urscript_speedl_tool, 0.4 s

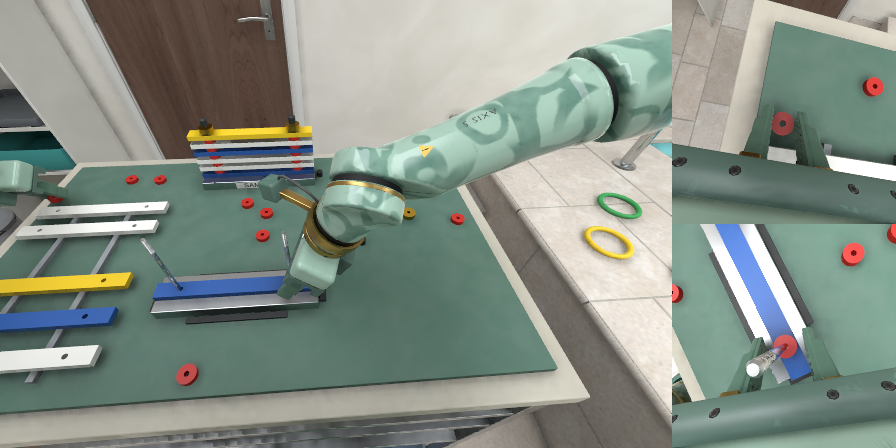R -66 366 239, -46 88 10, 19 -1 98, 41. L -577 381 448, -3 81 58, 100 0 5, 24. Base. Head -4 46. Camera 424, 0 73 69, 100 0 0

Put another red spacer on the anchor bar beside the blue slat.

speedl(in_tool([-0.012, 0.000, -0.134, 0.00, 0.00, 0.00]), a=5) # right
rq_move(154) # right
speedl(in_tool([-0.033, 0.130, -0.115, -0.34, -0.04, 0.53]), a=5) # left
rq_move(213) # left
set_base([0.000, 0.000, 0.000])
set_head([0.00, 0.00])
